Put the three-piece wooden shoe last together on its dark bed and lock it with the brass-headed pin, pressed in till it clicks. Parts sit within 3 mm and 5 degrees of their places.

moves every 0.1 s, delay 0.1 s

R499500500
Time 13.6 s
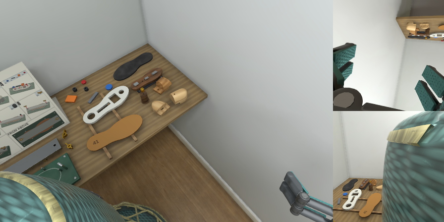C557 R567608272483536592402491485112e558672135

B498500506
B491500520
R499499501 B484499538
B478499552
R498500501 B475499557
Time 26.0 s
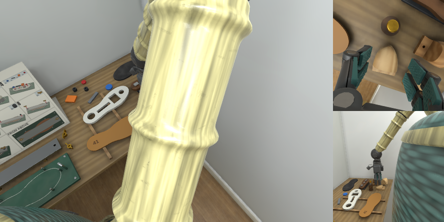C557 R476670376504600504571495570070e511523304

R499512501
R500524501e497513516
R500531501e496516519
R501529501
R500521500
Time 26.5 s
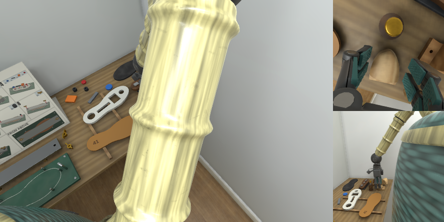C557 R477682377504600503571495570070e509529312

R500512500
R500505500
hold
hold
R500500500500500500477
hold
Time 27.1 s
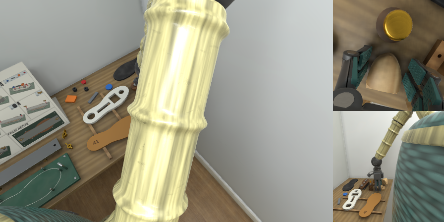C557 R477685377504600504571495570070e508531314

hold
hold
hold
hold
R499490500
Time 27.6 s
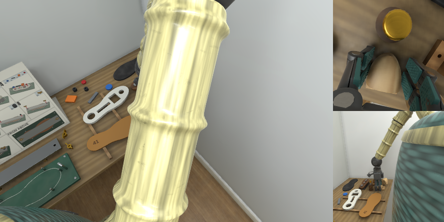C557 R477685377504600504571495570061e508531314

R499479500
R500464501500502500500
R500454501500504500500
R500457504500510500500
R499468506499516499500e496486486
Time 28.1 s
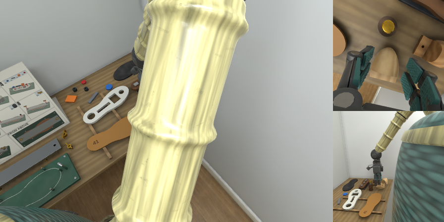C557 R477667378504600504576495564055e510521303

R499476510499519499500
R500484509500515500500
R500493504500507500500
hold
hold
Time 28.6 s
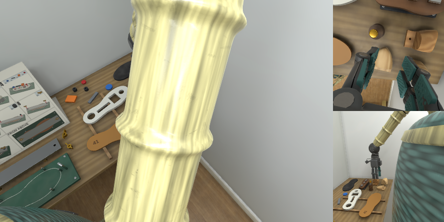C557 R477659381505600502588495547047e507518301

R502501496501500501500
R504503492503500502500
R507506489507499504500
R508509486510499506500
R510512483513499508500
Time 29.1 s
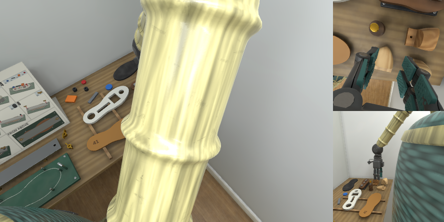C557 R479662376499599512588496548047e512516296

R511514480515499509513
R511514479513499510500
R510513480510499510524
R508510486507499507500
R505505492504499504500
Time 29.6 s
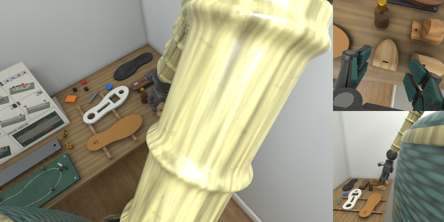C557 R485669366482593532587500549072e522515289

R501501496
hold
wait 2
R499500500
R499500500
R498506502
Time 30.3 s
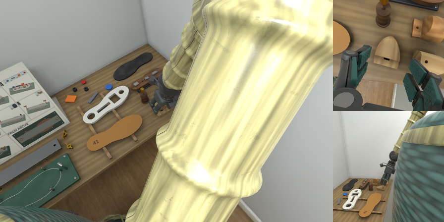C557 R486670365481592533587500549072e524516288

R496516506
R494524509
R493526511
R494522509
R496515505
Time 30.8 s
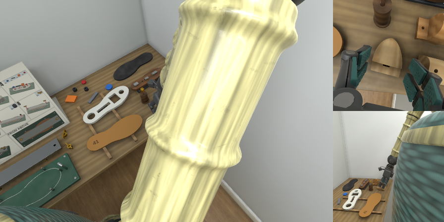C557 R483680370481592533587500550072e517522301

R498508502
hold
hold
R500499500501500500476
hold
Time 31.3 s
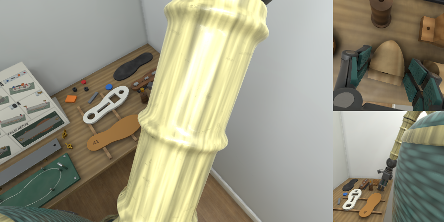C557 R482683371481592533587500550071e515523303

hold
hold
R500500500
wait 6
R500500500
hold
hold
hold
R500494501e510498494
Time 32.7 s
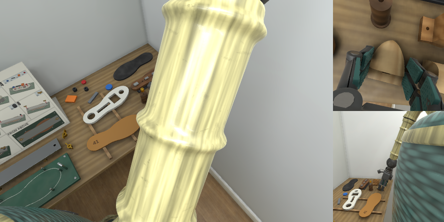C557 R482683371481592534587500550063e515523303

R500486501500502500500e522498486
R500475503500506500500e520491478
R500466505500512499500e509484475
R498467508500516499500e489480481
R496473512500518500500e471480489
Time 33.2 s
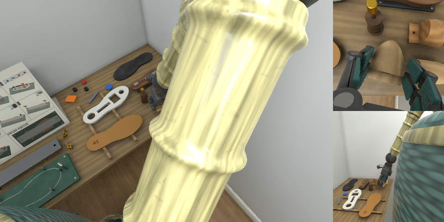C557 R482670373486592536594500535063e518517294

R496477516499519500500
R497479519499519499500
R496482522500519499500
R494486525500519499500
R493490527500519500500
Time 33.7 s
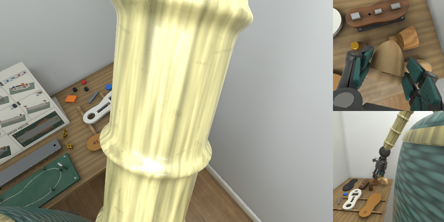C557 R480660383500593538600500499063e501511293

R494494527500519500500
R495497527500519499500e465505516
R494499528500519499500e466508518
R494502528501519499500e467510519
R495505528501519500500e468513520
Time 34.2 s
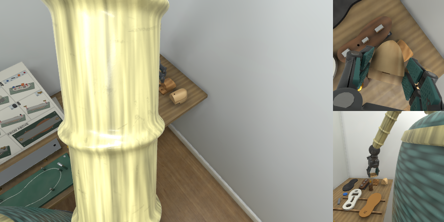C557 R477658399514593535593500464063e484514302

R495507527500519500500e468516521
R494508526500519499500e472518521
R494511525500519499500e478520522
R495513524500519500500e479522523
R496514522500518500500e479522520
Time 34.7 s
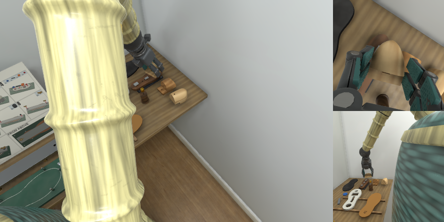C557 R474664413525593527574500433063e471525315

R495513518501515499500e481520517
R497509512501511499500e486515512
R499505507500506500500e491509507
R500502503500502500500e496504503
Re499501501
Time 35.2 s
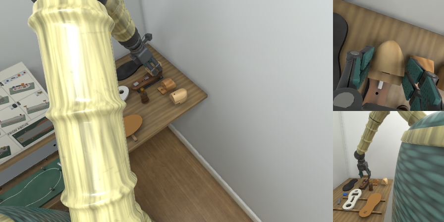C557 R473668419530593523561500421063e464532321

R499500499501500500500
hold
hold
hold
hold
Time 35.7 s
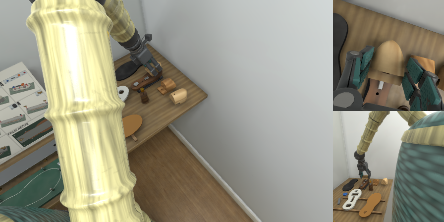C557 R472669419530593523561501421063e464532320

R500499500
R501499500
hold
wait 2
R499507501
R499514503501499499500
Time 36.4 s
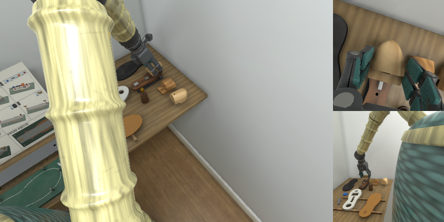C557 R473669419530593524561501421063e464533321

R500515502502499499500
R500511501
R499508499
R500507500
R500505500
